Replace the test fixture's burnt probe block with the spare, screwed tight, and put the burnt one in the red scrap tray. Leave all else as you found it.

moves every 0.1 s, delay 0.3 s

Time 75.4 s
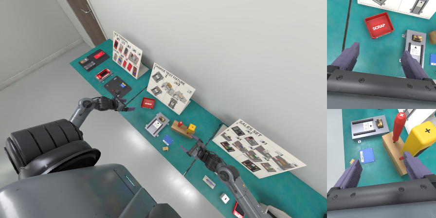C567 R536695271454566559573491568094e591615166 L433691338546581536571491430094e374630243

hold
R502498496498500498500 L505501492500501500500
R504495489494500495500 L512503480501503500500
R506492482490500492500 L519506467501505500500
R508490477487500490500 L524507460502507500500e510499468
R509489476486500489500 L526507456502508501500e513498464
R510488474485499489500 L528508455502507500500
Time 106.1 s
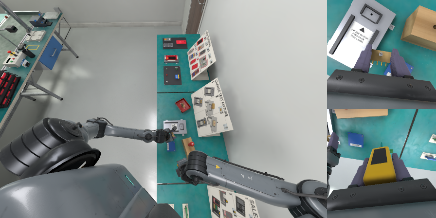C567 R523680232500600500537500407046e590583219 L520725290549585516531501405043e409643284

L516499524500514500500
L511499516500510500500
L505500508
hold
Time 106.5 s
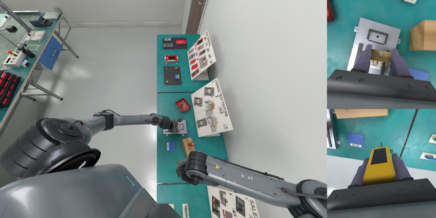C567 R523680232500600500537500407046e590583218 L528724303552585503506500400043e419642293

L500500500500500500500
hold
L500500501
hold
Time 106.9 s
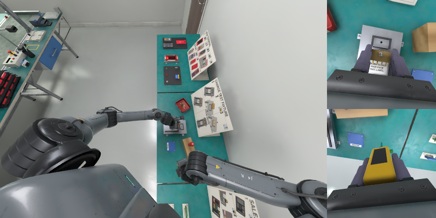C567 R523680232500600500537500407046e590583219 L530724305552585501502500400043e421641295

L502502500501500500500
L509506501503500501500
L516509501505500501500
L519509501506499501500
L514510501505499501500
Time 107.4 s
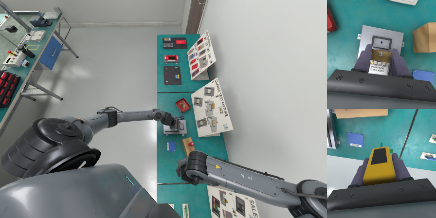C567 R523680232500600500537500407046e590583219 L531726305551586503502502400043e423641295

L508509501
L502508500
L500507500
L501505500e503499502
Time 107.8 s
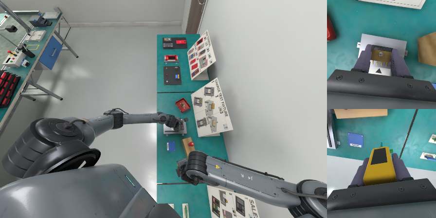C567 R523680232500600500537500407046e590583219 L538730305550586508502508400043e430643293

L502502499e503497505
L503500498e503497504
L502500498
L502501498498500499500
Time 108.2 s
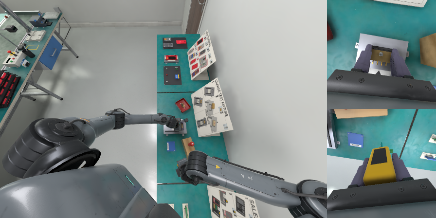C567 R523680232500600500537500407046e590583219 L538732305551586508502508400044e432642294

L502501499495500499500
L501502500494500500500
L500503500495500500500
L500503500497500500519
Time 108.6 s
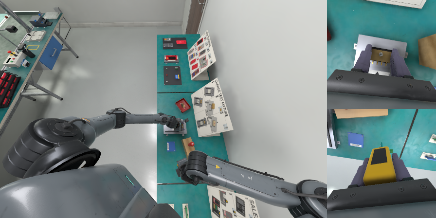C567 R523680232500600500537500407046e590583218 L539733305551586505502505400043e433642294

hold
hold
hold
hold
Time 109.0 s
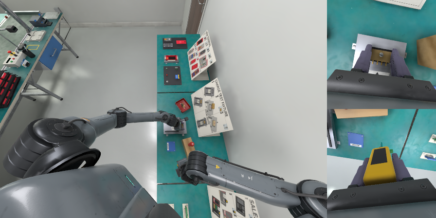C567 R523680232500600500537500407046e590583218 L539733305551586501502500400043e434642295

hold
hold
hold
R502498505 L498495500500500500507
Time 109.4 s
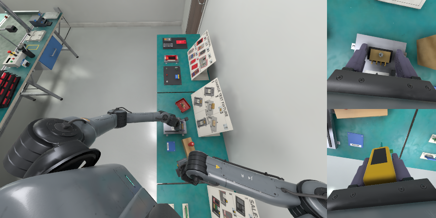C567 R523680232500600500537500407046e590583218 L539734305551586501502500400062e434642295

R506495517 L495481500500499498500
R510492530 L493470500501498495507
R513490541 L491468499503495490500
R515490547 L490470496503493485504
R516493548500501500500 L490474495503493483500
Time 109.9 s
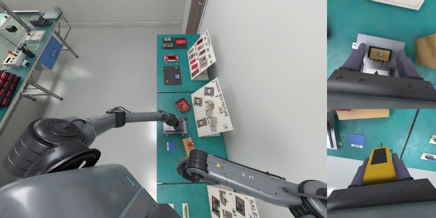C567 R525679237500600500537500407046e590581219 L537728305553585502503500400075e427641296

R517495549 L491477497504493483504e466500485
R517498549 L492478496504492483500
R516502548e487496516 L491478496503492482504
R516506548e485498517 L490478497504492482500
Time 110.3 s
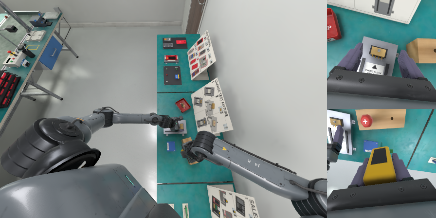C567 R532676257500600499536499407046e588577223 L533716303569572511514503401084e411640293

R515510548501501499500e482503518 L489478497504492483504
R511514547e476508522 L490479496503492483500
R504517546e469511526 L491481497503493485500
R494519543501500500500e464514527 L493485498503495489500
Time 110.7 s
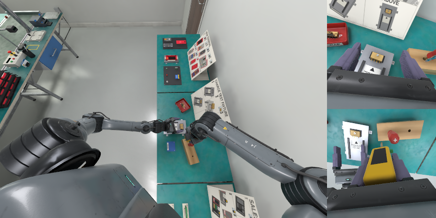C567 R539678279500600499536500407046e581577231 L529706302583551524526502403092e400640285

R488519537 L495491499502496493500
R488516526 L498496499501498496500
R492510516
R497504507
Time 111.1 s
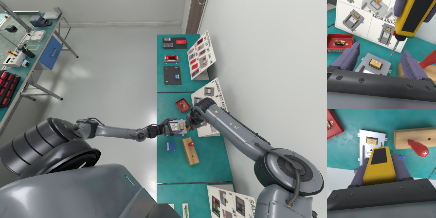C567 R540686299500600500535500406046e566582242 L525698300588533533535500406092e396641279

L500500501
R500499500
hold
hold
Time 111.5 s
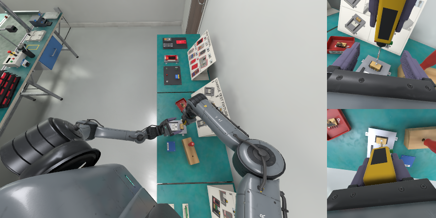C567 R537690305500600500535500406046e560585244 L525698300589531534536500407092e396641279

L515505507
L529510515
L532510517
L525509515
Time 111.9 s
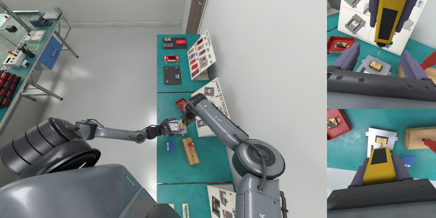C567 R536690305500600500535500406046e560585244 L527699301589531534536500407092e399642279

L512506514
R500499500 L502502514
L497501512
R501499499499500500500 L497500509
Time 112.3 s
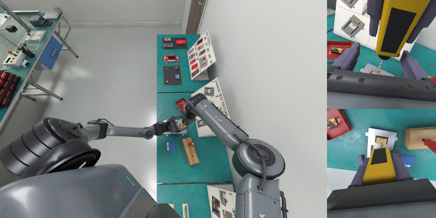C567 R537690305500600500535500406046e560585244 L538702308589531534536500407092e409645281

hold
L499500501
L500499494
R501500499 L498498487
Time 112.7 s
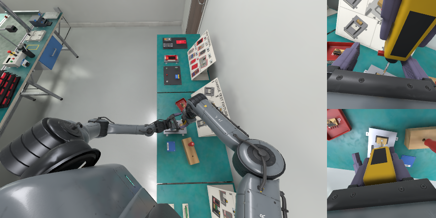C567 R537690305500600501535501406046e560585244 L537702311589531534535499406092e409644282

R500503500 L488494482
R499507500 L477491483
R498508500 L472490484
R500507500 L474491486
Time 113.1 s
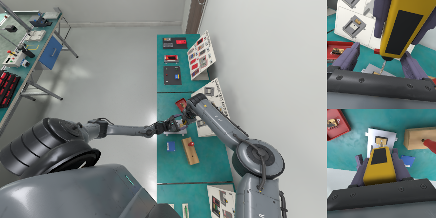C567 R537690305500600500535500406046e559585245 L535701307589531534536500407092e406644281

R501506501 L485494491
R500506501
R500505501
R500505500
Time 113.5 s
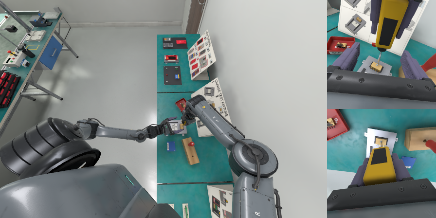C567 R537694305500600500535500406046e558588245 L525698301589531534536500407092e396640280

R500506499
R500507499
R500508498 L499500499
R499508498
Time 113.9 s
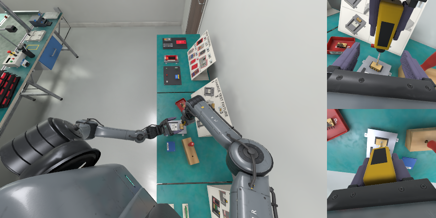C567 R537695305500600499535499406046e557589245 L525698301589531534536500407092e396640280

hold
hold
hold
R500508498
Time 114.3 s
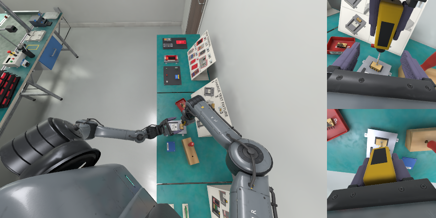C567 R537695305500600499535499406046e557589245 L525697301589531534536500407092e396640280

hold
R499508498
R499508498
hold
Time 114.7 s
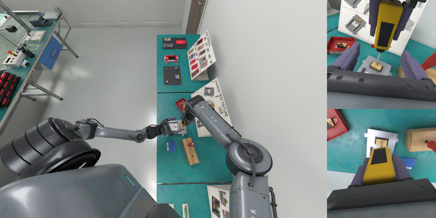C567 R537696305500600499535499406046e557589245 L525697301589531534536500407092e396640279

hold
R500508498
hold
R499508498
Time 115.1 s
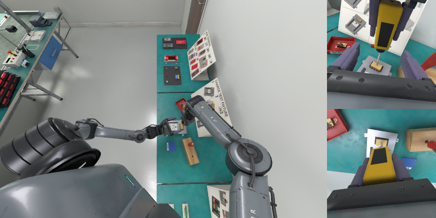C567 R537696305500600499535499406046e556589245 L525697301589531534536500407092e396640280

R499508498
hold
R500508498
hold
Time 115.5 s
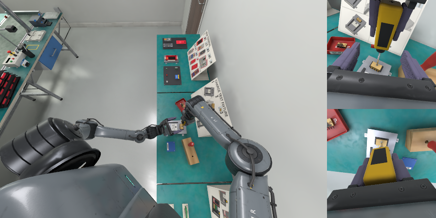C567 R537696305500600499535499406046e556589245 L525697301589531534536500407092e396640280

R499508498
R499508498
hold
hold
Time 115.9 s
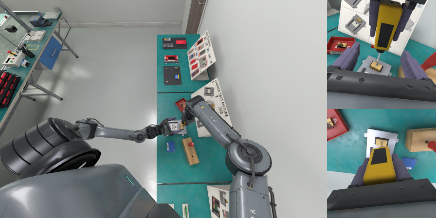C567 R537696305500600499535499406046e556589245 L525697301589531534536500407092e396640280

hold
hold
hold
hold
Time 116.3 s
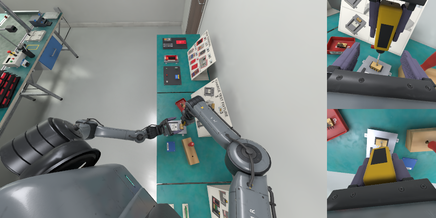C567 R537697305500600499535499407046e556589245 L525697301589531534536500407092e396640280

hold
hold
hold
hold
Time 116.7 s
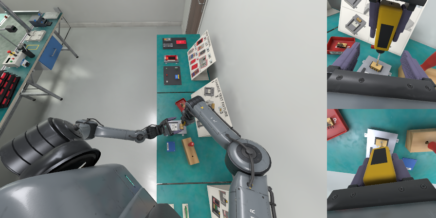C567 R537697305500600500537500407046e556589245 L525697301589531534536500407092e396640280

R499505499500501500500
R499502499500499500500
R499500499
R500498499500499500500
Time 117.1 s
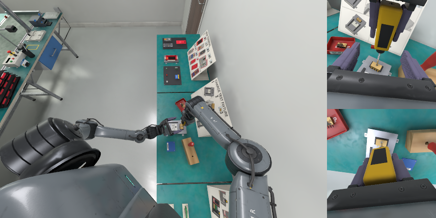C567 R537697305500600500538500407046e556589245 L525697301589531534536500407092e396640280

R500494499
R500490500
R500483500
R500482500500502500500
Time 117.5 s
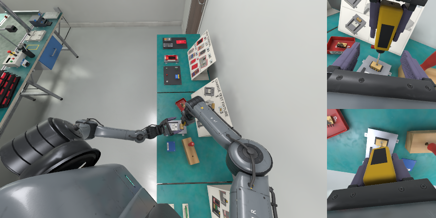C567 R537696305501600500539500408046e558588245 L525697301589531534536500407092e396640280

R500488501
hold
R500499500
hold
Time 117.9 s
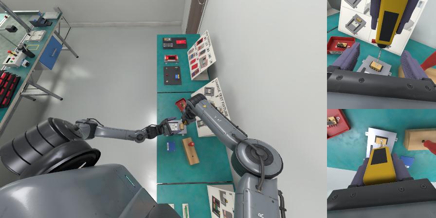C567 R537690305500600500537500407046e560585245 L525697301589531534536500407092e396640280

R502498499500499500500 L500501500500500501500
R509493492500494500500 L496502499499500504500
R518485484500487500500 L492503497497500507500
R527479477500480500500 L489504494496500511500
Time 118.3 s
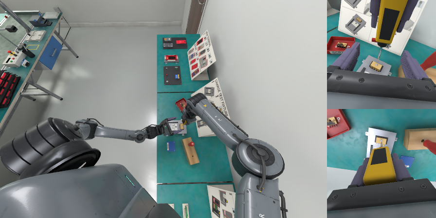C567 R537689304500600500538500407046e560585244 L525697301589532534536500407092e396640280

R531476472500476500500e537470479 L486505494495500514500
R530475467500474500500e537468474 L484505493494500514500
R528477465499472501500e533470472 L483505493494500514500
R524482461499470501500e529473471 L483506493494500515500e493494505
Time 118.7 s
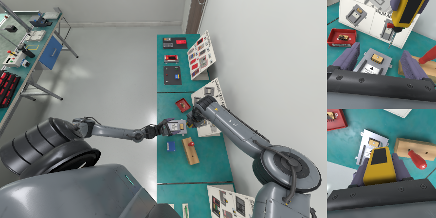C567 R548681295501600500562500422046e574575237 L520699299582547532536500407092e392637282

R519487458500469500500e527476469 L483505493494500515500
R510494453500469500500e522482471 L484505492495500514500
R502501453500469500500 L485504494495500513500
R494510453499470500500e515503477 L489503496496500510500
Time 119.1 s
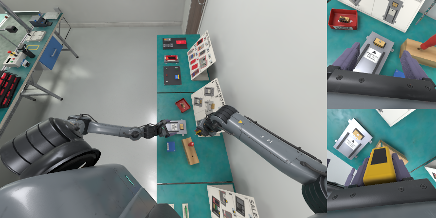C567 R558674277500600500590500457046e588563223 L512702295569567526536500407092e389634285

R488514455499472500500e514514478 L492501497498500507500
R486518457500475500500e512520481 L495501498
R488519463500478500500e510520483 L499500500499500501500
R492520476499486501500e505519490
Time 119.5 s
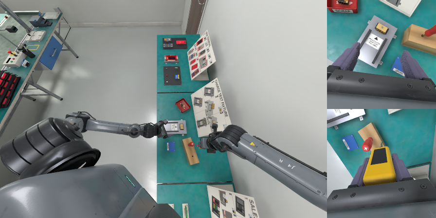C567 R556677256500600500600500502046e595563212 L507702293558578523536500407092e388633287

R496518489499494501500
R499510497500498500500
hold
hold
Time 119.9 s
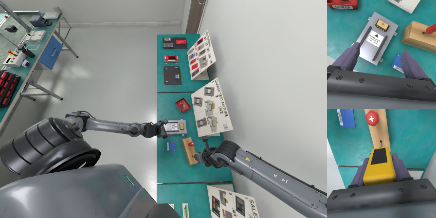C567 R552686245499600500597501525046e598572208 L506703293557579522536500407092e388633287

R501499501
hold
R499501500
R499502500
R500504500
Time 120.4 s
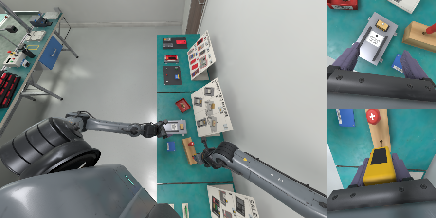C567 R552687245500600500597500525046e598572208 L506703293557579522536500407092e388633287

R500505501
R500510500e501513496
R500516500e500522494
R500524499
